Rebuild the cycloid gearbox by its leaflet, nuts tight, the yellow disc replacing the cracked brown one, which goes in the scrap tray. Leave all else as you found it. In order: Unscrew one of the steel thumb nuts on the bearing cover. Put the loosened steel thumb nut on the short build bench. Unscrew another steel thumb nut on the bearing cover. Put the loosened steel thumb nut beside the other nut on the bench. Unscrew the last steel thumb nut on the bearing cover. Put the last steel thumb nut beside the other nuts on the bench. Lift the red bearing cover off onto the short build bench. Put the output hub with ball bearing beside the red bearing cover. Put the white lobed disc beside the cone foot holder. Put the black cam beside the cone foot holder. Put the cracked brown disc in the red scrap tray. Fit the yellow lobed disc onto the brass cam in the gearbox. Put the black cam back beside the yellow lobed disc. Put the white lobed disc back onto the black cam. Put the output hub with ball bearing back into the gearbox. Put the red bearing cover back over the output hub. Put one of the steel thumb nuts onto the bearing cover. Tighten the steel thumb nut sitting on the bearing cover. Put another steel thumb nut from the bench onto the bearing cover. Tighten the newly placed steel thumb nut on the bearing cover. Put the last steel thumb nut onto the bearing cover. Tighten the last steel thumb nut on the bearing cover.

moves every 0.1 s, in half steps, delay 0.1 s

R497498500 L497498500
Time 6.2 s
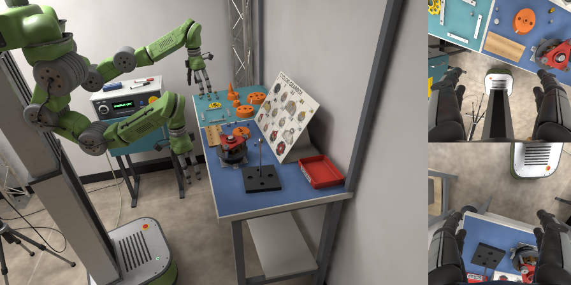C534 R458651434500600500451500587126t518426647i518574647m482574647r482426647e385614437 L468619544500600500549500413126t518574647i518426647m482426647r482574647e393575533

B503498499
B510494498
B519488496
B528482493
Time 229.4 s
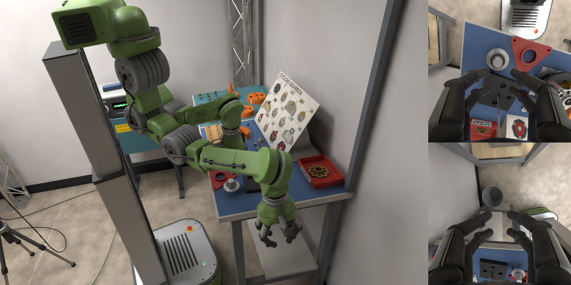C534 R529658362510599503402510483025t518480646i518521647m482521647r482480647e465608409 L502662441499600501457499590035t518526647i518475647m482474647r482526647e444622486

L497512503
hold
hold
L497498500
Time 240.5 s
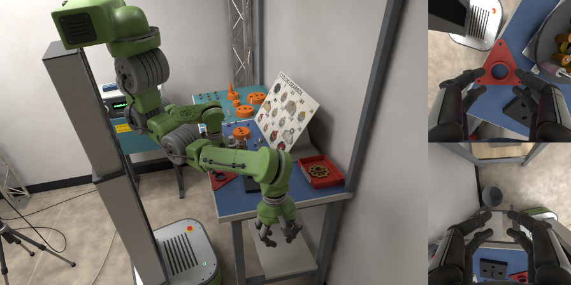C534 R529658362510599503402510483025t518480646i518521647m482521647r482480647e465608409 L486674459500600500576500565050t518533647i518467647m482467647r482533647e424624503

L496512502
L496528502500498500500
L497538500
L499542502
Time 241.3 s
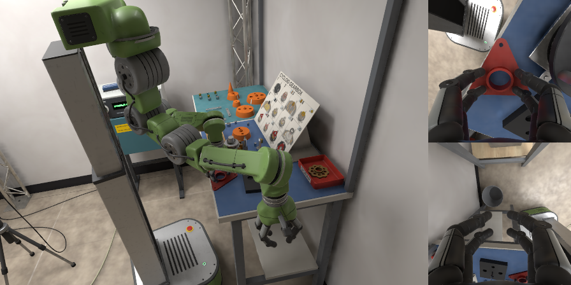C534 R529658362510599503402510483025t518480646i518521647m482521647r482480647e465608409 L486685459500600500575500566050t518533647i518467647m482467647r482533647e423628504

L496500502
hold
Lt500497500i500503500m500503500r500497500
Lt500495500i500505500m500505500r500495500
Lt500495500i500505500m500505500r500495500
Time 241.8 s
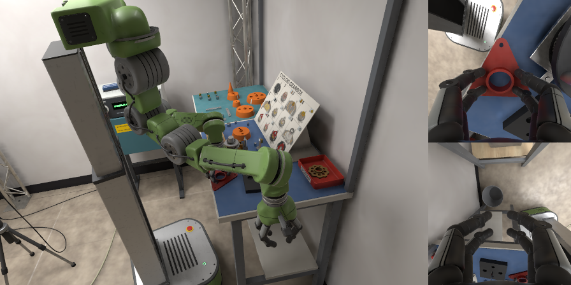C534 R529658362510599503402510483025t518480646i518521647m482521647r482480647e465608409 L486685459500600500575500566047t518532647i518468647m482469647r482531647e423628504

Lt500495500i500505500m500505500r500494500
Lt500495500i500505500m500505500r500498500
Lt500495500i500505500m500502500r500500499
Lt500498499i500502499m500502499r500497499
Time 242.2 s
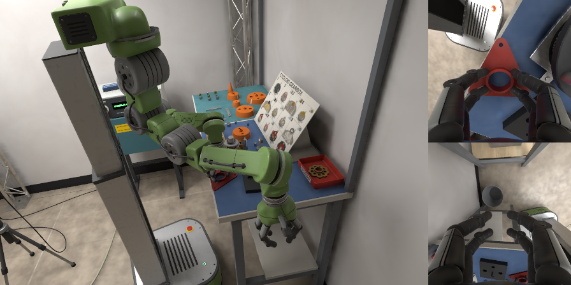C534 R529658362510599503402510483025t518480646i518521647m482521647r482480647e465608409 L486685459500600500575500566036t518526647i518474647m482473647r482528647e423628504

Lt500492498i500510497m500512497r500487497
Lt500487496i500518494m500519494r500479494
Lt500487496m500519494
Li500518494m500519494
Lm500519494
Lt500488496i500519494m500520494r500481494
hold
Lt499487495m500521493r500480493
L499496502i500520493r500479493
L499484502t499486495m500522493
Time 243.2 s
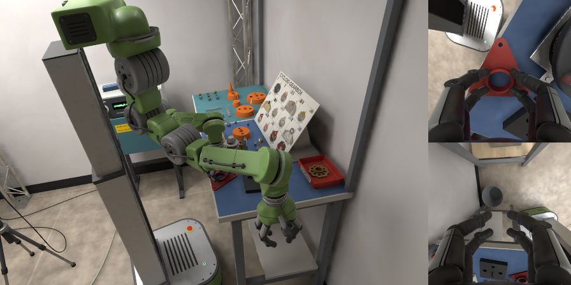C534 R529658362510599503402510483025t518480646i518521647m482521647r482480647e465608409 L486685459500600500575500566032t519524646i518475646m482474646r482525646e423628504

L497470500i500521493m500522492r500478493
L497456500m500523492
L499444502t500485495i500523492m500524491r500476492
L500424503t500484494i500524491m500525490r500475491
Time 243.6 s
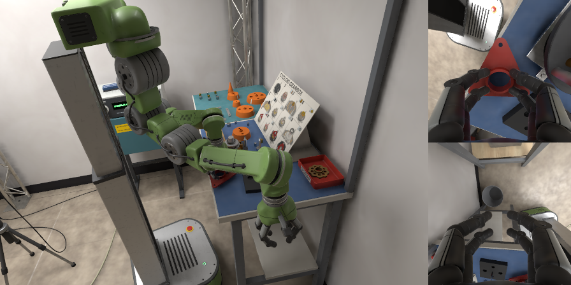C534 R529658362510599503402510483025t518480646i518521647m482521647r482480647e465608409 L486680459500600500575500566032t519524646i518475646m482474646r482525646e423626504

L500408503
L501398506m500525491
L501394508
L503394512
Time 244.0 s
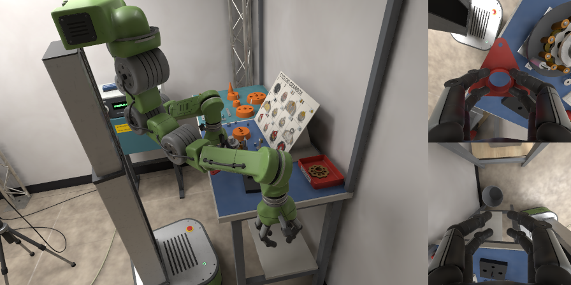C534 R529658362510599503402510483025t518480646i518521647m482521647r482480647e465608409 L486659460500600500575500566032t519524646i518476646m482475646r482525646e426617503

L507398521
L511414532
L515436542502502501500
Re500502500 L522466559e502458517
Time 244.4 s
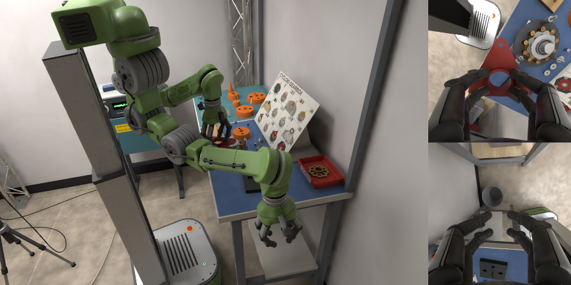C534 R529658362510599503402510483025t518480646i518521647m482521647r482480647e465608409 L488640465500600500575500566032t519524646i518476646m482475646r482525646e427604504

L528488574
L532498585
L532498588
L528500574500502500500
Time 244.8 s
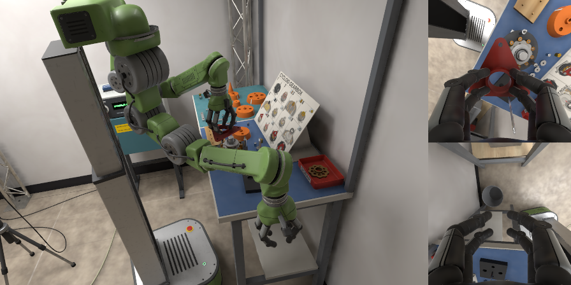C534 R529658362510599503402510483025t518480646i518521647m482521647r482480647e465609409 L495637481500600500576500565032t519524646i518476646m482475646r482525646e428600509

L521504557
L513522538
L507544526
L503562515
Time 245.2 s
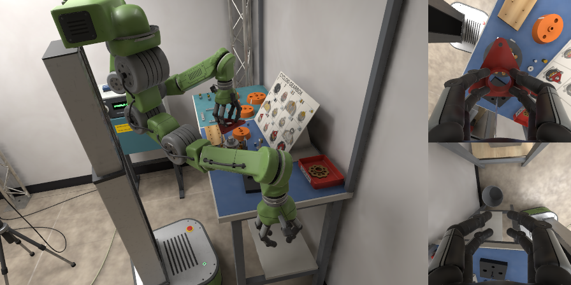C534 R529658362510599503402510483025t518480646i518521647m482521647r482480647e465609409 L499639491499600499576501564032t519524646i518476646m482475646r482525646e429601511

L501568508
L497556503
L496538502
L497520500
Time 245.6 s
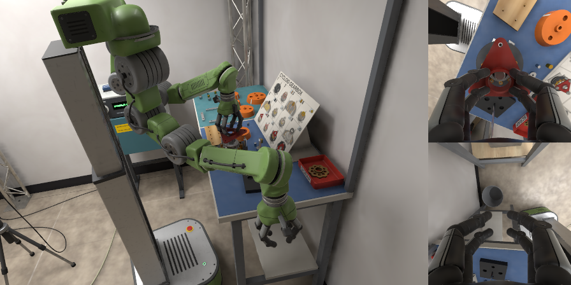C534 R529658362510599503402510483025t518480646i518521647m482521647r482480647e465609409 L500654494499600500576501564032t519524646i518476646m482475646r482525646e428611512

L497510500
L497502500
hold
hold
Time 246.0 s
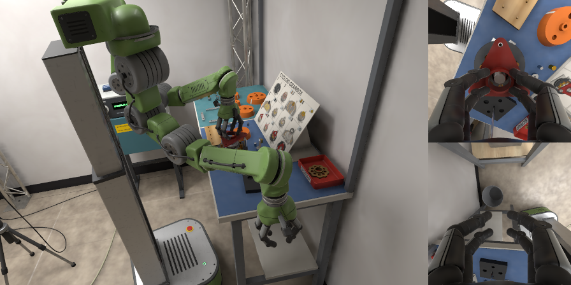C534 R529658362510599503402510483025t518480646i518521647m482521647r482480647e465609409 L500656493499600500576500564032t519524646i518476646m482475646r482525646e428612512

L497502500
L497508500
L497510500
L497510500
